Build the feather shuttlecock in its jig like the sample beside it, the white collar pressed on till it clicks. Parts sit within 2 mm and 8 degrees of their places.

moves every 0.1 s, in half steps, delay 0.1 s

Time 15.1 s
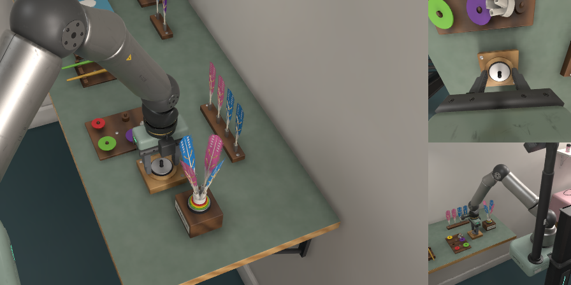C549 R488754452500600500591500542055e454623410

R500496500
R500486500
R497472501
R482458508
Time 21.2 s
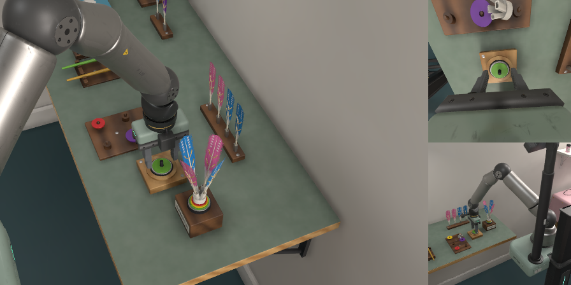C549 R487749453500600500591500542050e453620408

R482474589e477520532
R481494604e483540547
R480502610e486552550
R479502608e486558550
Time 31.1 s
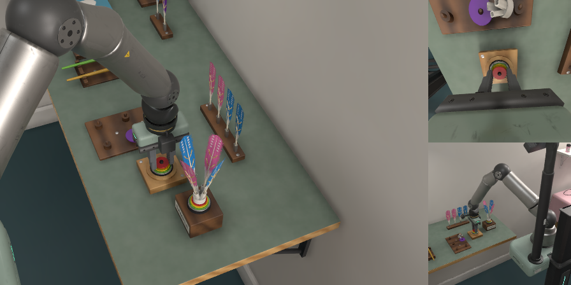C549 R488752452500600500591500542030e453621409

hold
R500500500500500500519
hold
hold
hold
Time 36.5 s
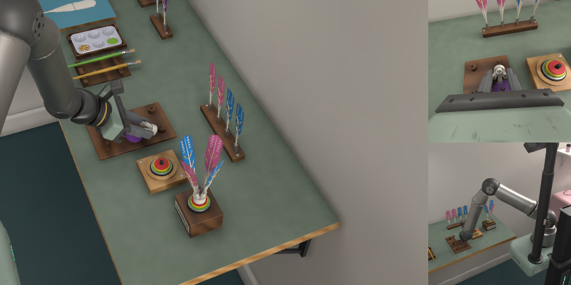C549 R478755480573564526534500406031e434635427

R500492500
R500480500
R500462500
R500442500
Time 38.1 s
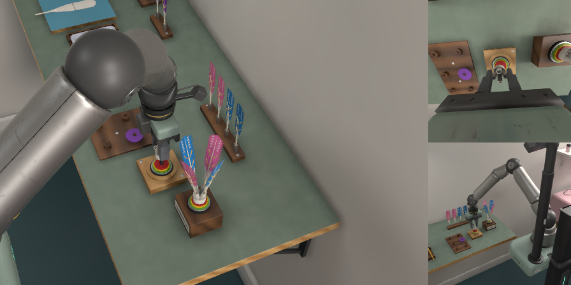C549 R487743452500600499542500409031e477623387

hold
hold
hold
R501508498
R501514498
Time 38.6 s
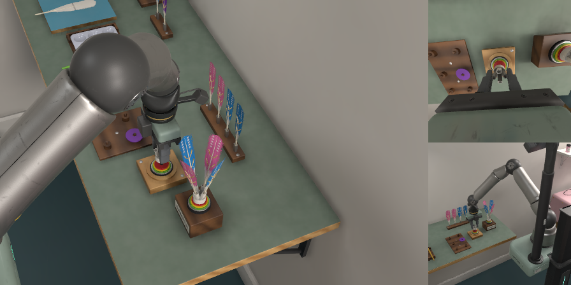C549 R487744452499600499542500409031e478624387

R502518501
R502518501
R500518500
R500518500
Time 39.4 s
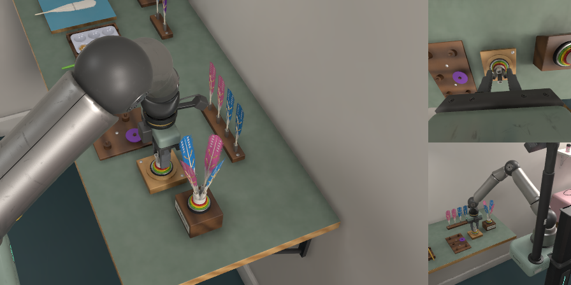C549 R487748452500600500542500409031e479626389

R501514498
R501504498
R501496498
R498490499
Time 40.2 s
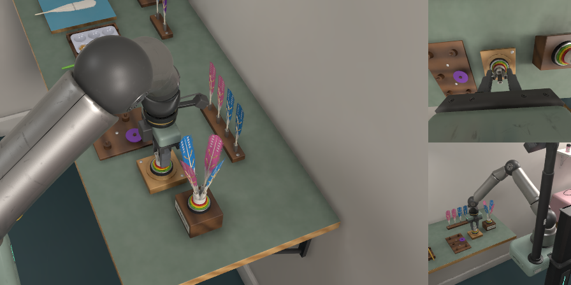C549 R488747452499600499542500409031e478625388

R500506500
R500510500
R500508500
hold
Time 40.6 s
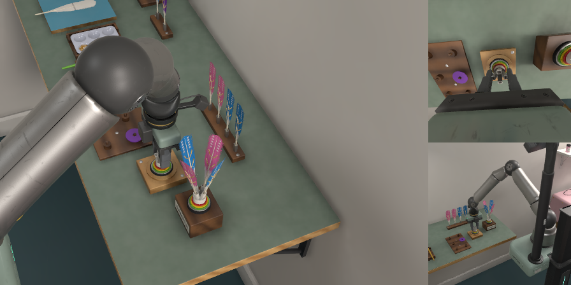C549 R488748452499600499542500409031e479626388

hold
R500500500500500500510
R500500500500500500508
hold
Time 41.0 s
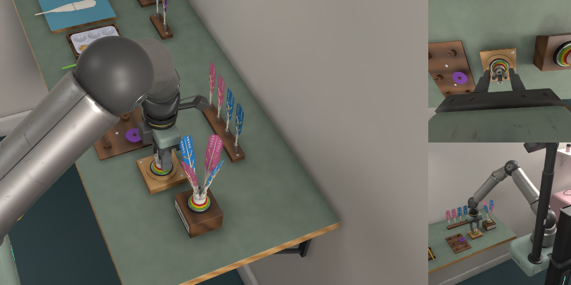C549 R488748452499600499542500409041e479626388

hold
R500498500
R500482500
R501464503
R506442513499510502500
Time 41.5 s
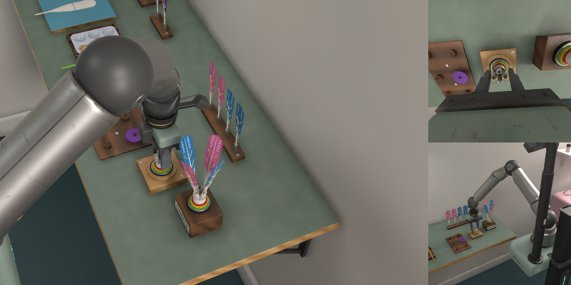C549 R487745452499600499542500409039e478624387

R514430525500524504500
R524440545502542505500
R533458561502556507500
R536470569503562510500
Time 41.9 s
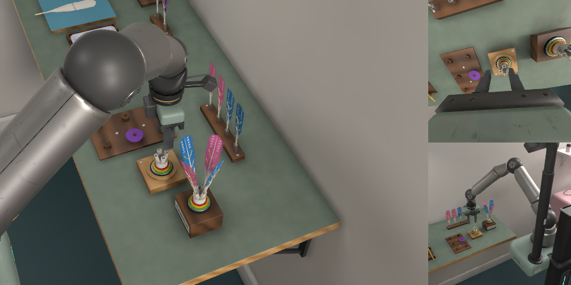C549 R491733457497600501524501403039e476621386

R538470570504562508500
R538468570504562508500
R536470569504562508500
R536470569504562508500
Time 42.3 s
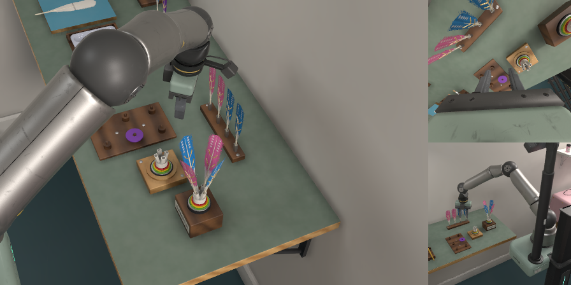C549 R499726473491599505477503403039e476627394

R536470569504562508500
R538470570504562506500
R541472568504562506500
R539482568504562508500
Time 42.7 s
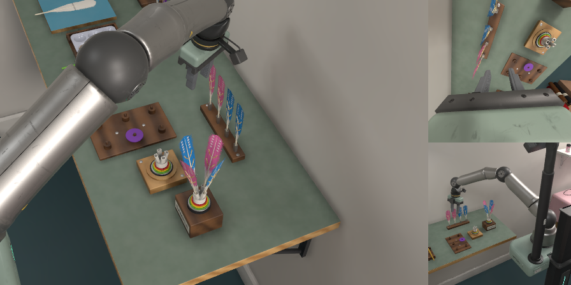C549 R507719488490599512434503425039e475636403

R535498562504556508500
R523530541503536503500
R511556517502516501500
R504552506
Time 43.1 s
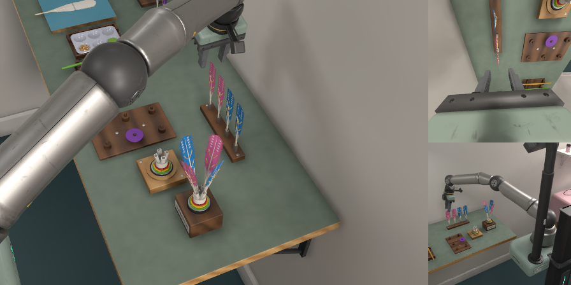C549 R514721501491598518410500457039e474652413

R501536503
R500518500
hold
hold
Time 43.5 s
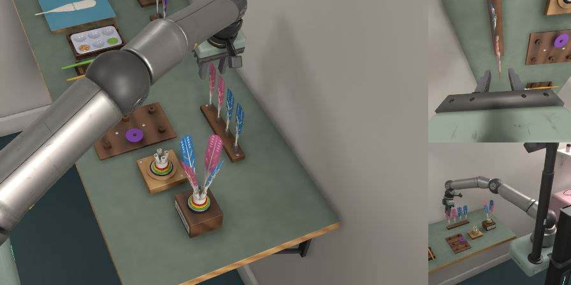C549 R514728502491598519409500458039e475654414

R500500500
R500500500500500500461
hold
hold
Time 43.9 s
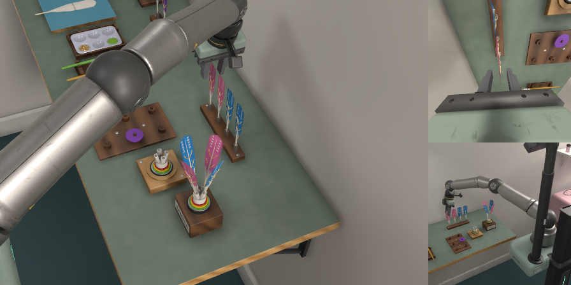C549 R514728502491598519409500458001e475654414

hold
R500498500
R500486500
R498472499
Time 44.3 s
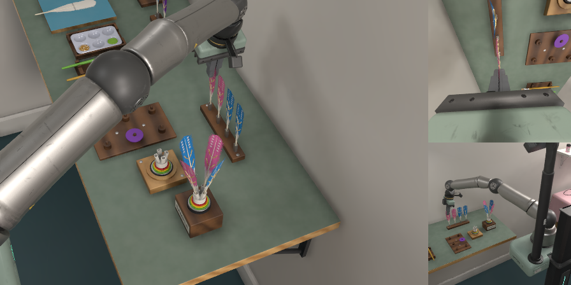C549 R514728502491598519409500458001e475654414

R497450497
R493438491501500498500
R479444471501500496500
R462458447502500494500
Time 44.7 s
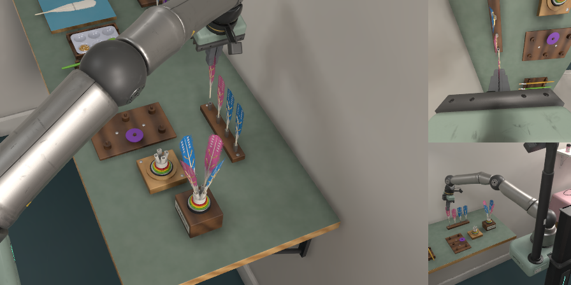C549 R512715499493598519409502458001e473642409

R451470426503500491500e483378419
R440482416505500491500e472384415
R435490410505500491500e456396422
R434492409503500491500e447410429
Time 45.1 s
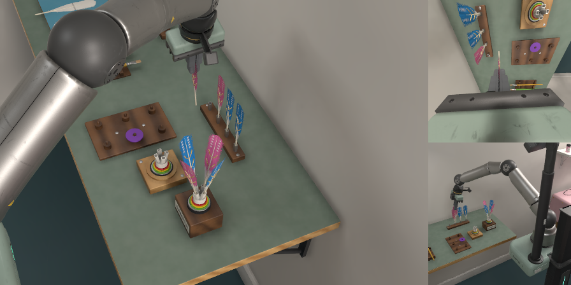C549 R501711483499597523410509458001e469622396

R434492409502500490500e443420434
R435492410503500491500e438428436
R435490410503500491500
R437492412503498491500
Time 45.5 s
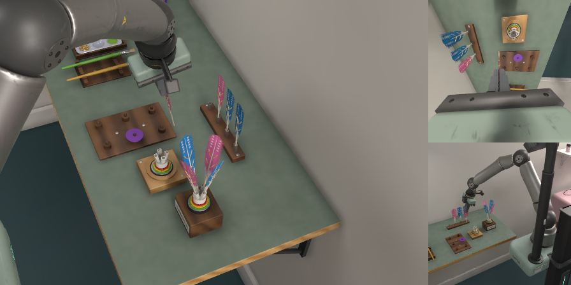C549 R486708461508596527411519459001e452599377

R447500425503498493500
R462512441500500494500
R480522467
R495528490500500500500
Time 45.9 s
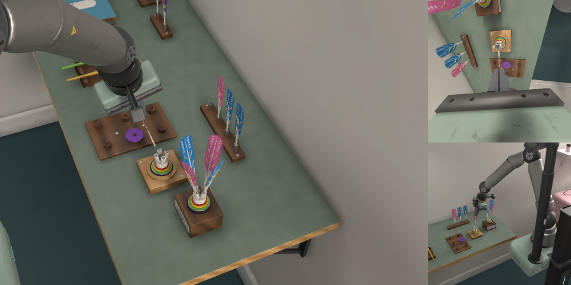C549 R477710448513595529412525459001e443593370

R503522499500500500500
hold
hold
R502500501
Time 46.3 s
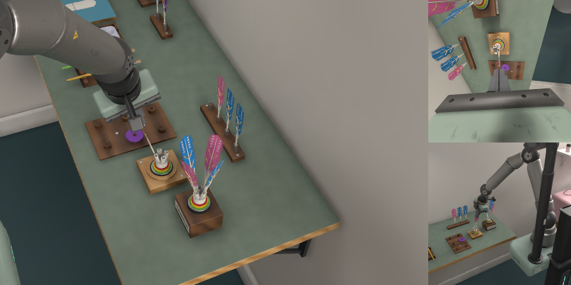C549 R477713448513595529412525459001e444594371

hold
hold
R502504501
R506510502
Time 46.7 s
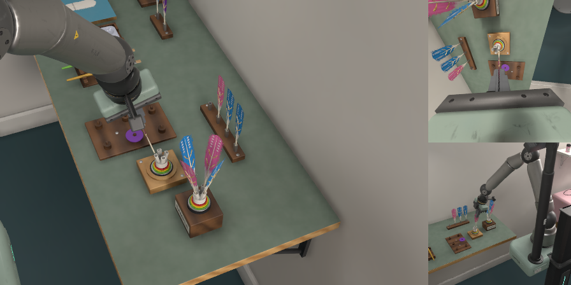C549 R477713448513595529412525459001e444594371

R506518502
R506524502
R506524502
R506520502
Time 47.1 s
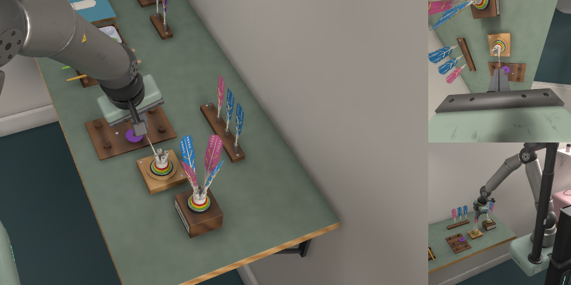C549 R479718449513595529412525459001e447596374

R502512501
hold
hold
hold
R500500500500500500534
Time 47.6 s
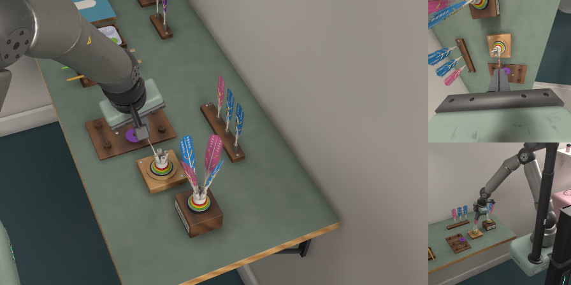C549 R479719449513595529412525459001e448597375

hold
hold
hold
R498490499
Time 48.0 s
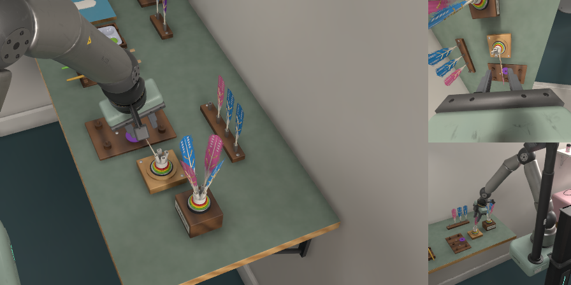C549 R479719449513595529412525459035e448597375

R494476498
R491456495
R488434493
R504438506497500501500
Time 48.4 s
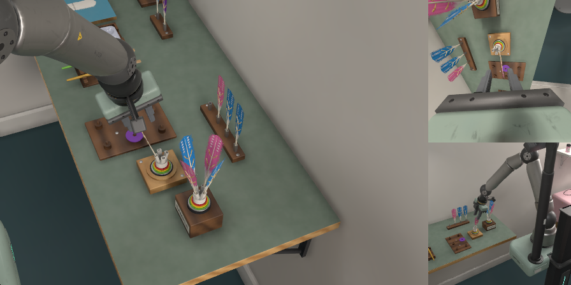C549 R478712448513595529412525459035e445595372

R538464529492500505500
R571494550486500508500
R587514558485502507500
R591524559485502507500
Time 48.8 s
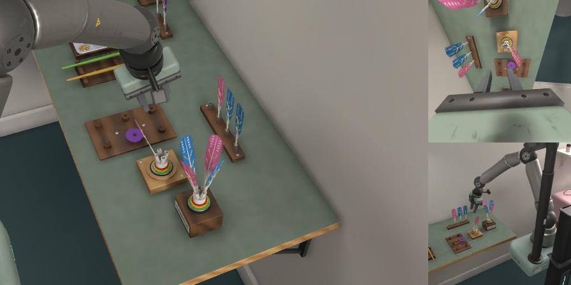C549 R490706457509598520411517458035e453600376

R593526560485502507500
R594526558485502507500
R591524559485500505500
R587528558485502505500
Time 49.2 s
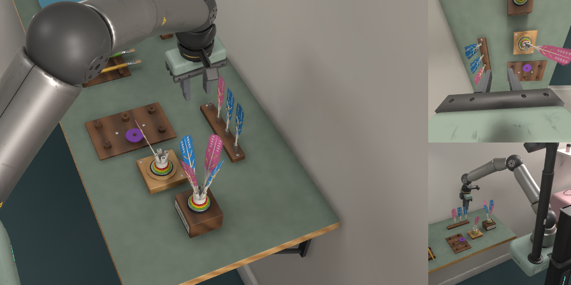C549 R508711468504600509410507457035e466613388

R582534556487502506500
R563544543492500504500
R537554522496500500500
R514552509
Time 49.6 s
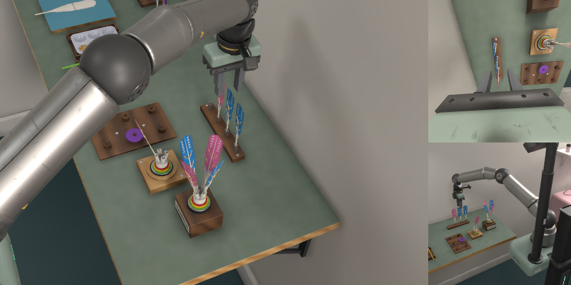C549 R524722479499600500409499458035e477641405

R505542504
R502524501
R500510500
hold
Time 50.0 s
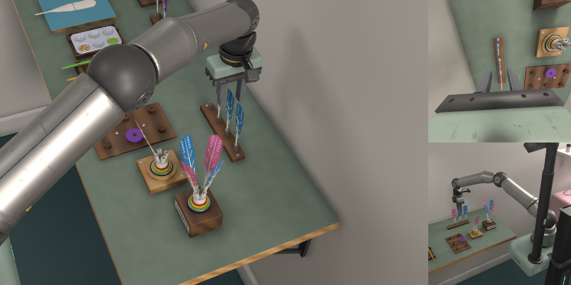C549 R524728479500600500409500458035e477644406

hold
hold
R500498500500500500465
hold
hold
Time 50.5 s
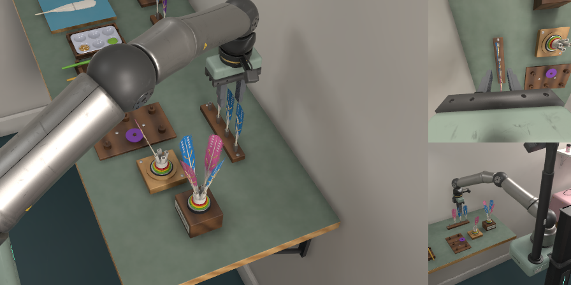C549 R524728479500600500409500458003e477644406

hold
R500494500
R500480500
R498460499500502500500
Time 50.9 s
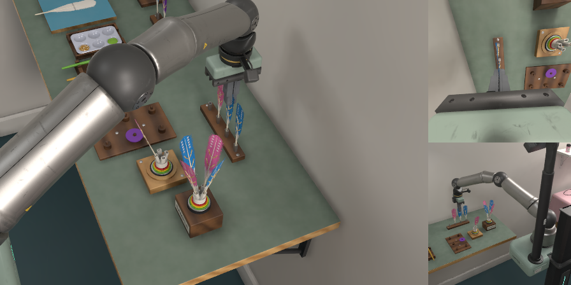C549 R524727479500600500409500458001e477643406

R496440499500506500500
R483438494499518497500
R464450487498538493500
R451466482497552490500
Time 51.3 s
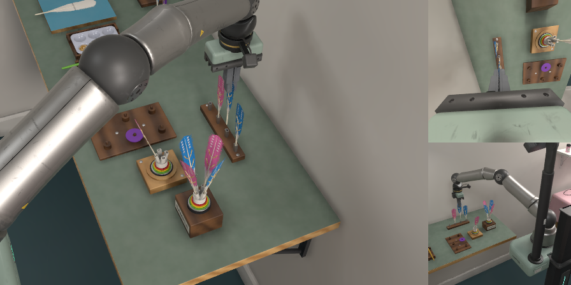C549 R523716479501600500407501464001e475637405

R448480480495558490500
R448490480495558492500
R448492480496558492500
R448492480497558490500
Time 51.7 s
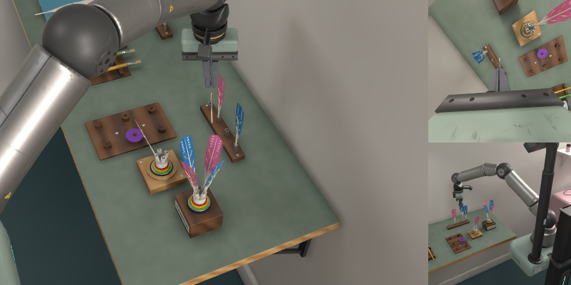C549 R512711474507600495400508506001e464624403

R446492480495558490500
R446492480495558492500
R448490480496558492500
R446492480497558490500
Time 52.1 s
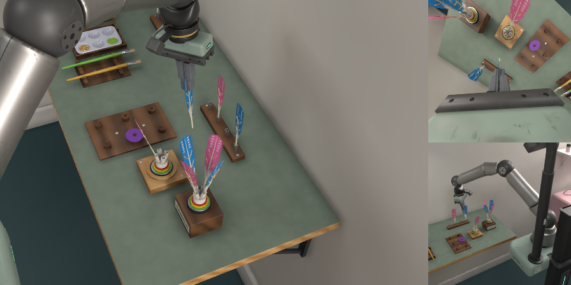C549 R498709469511599487416516552001e451615403

R444492479495558490500
R448496479495556492500
R455508479496550492500
R466518481498538495500
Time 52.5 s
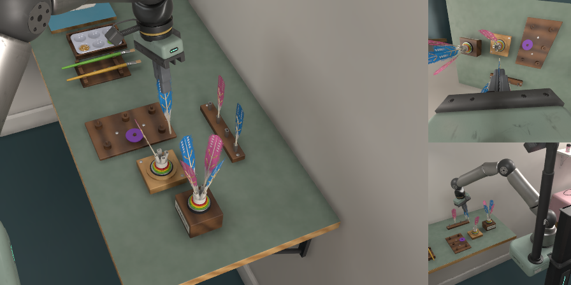C549 R488708465511597481443522579001e444612404

R483526487499520497500
R498524493
hold
hold
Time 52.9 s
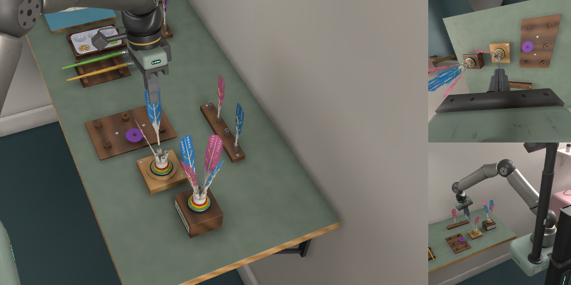C549 R483713462510597478459525588001e442611405

hold
R500506496
R500512494
R500518494
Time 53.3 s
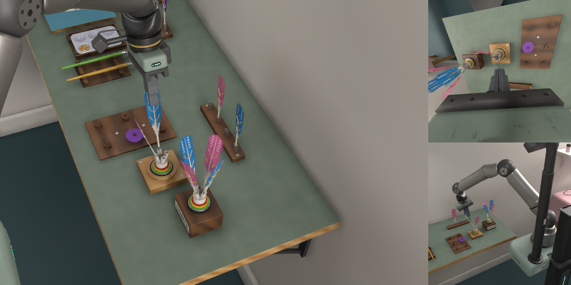C549 R483714461510597478459525588001e442611405

R502522494
R502522494
R502520494
R501512496
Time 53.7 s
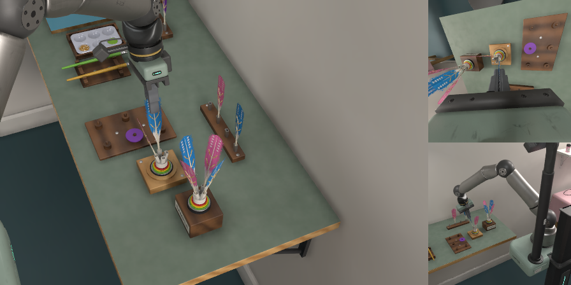C549 R484719460510597478459525588001e443613406

hold
hold
R500500500500500500534
hold
hold
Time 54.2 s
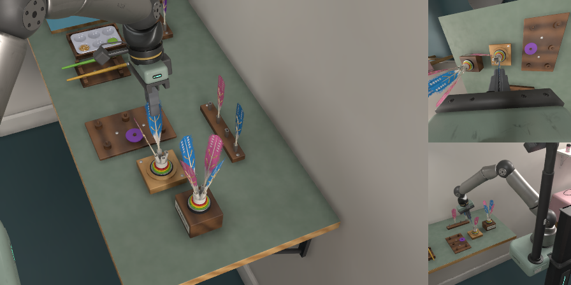C549 R484719460510597478459525588012e443613406

hold
R499498502
R499486504
R497470507
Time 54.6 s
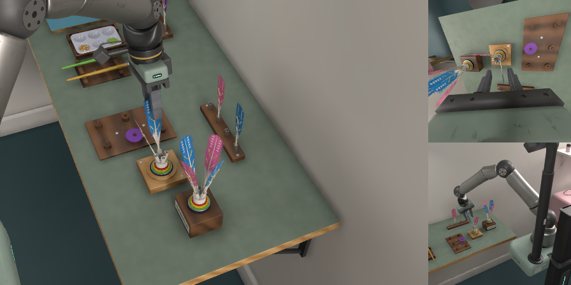C549 R484719460510597478459525588035e443613406

R498448512500504500500
R504436517503512499500
R527452514505530498500
R547478511508548496500
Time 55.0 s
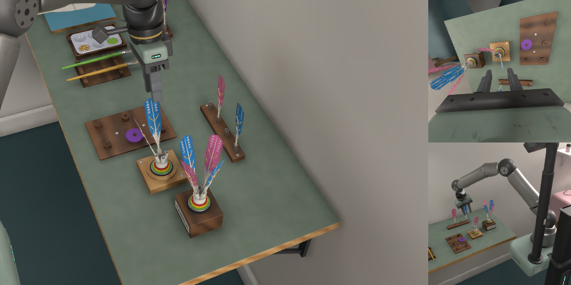C549 R484707463510597479466523591035e441610404

R559498507510558497500
R560504505510558497500
R562508506510558497500
R561508508510558497500
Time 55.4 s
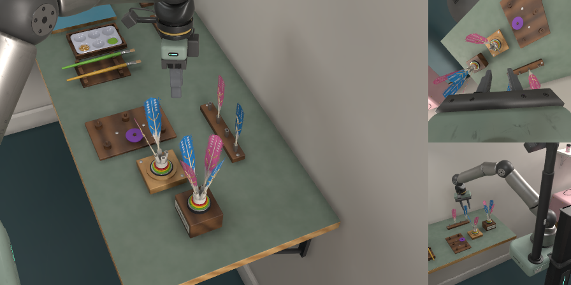C549 R499707465502599483514516598035e448616406

R560508505510556495500
R560508505510556495500
R559508507510556497500
R562508506510556497500
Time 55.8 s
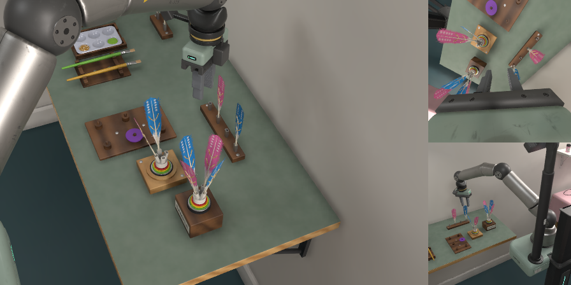C549 R511708466499599489550510586035e453620408

R562508506510558495500
R562510506508558495500
R557526506508552496500
R547542505508544496500
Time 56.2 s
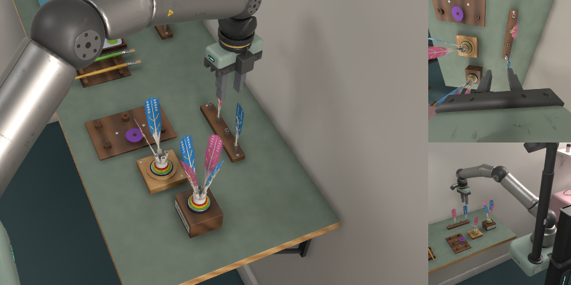C549 R524711468499600496582503557035e460627410

R529554502505526498500
R510558502503510499500
R502548501
R500532500
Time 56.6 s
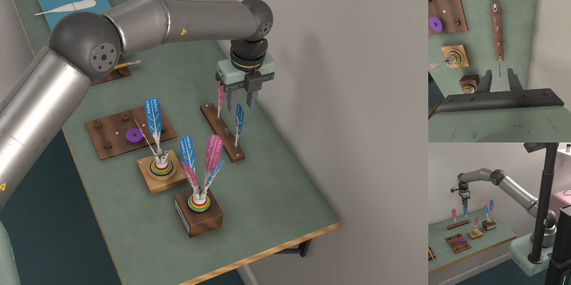C549 R530723468500600500591500541035e465635412

R500516500
hold
hold
hold
R500500500500500500465
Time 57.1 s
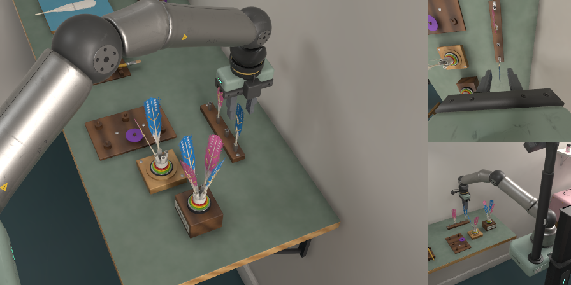C549 R530726468500600500591500542035e465636413

hold
hold
hold
R498492499
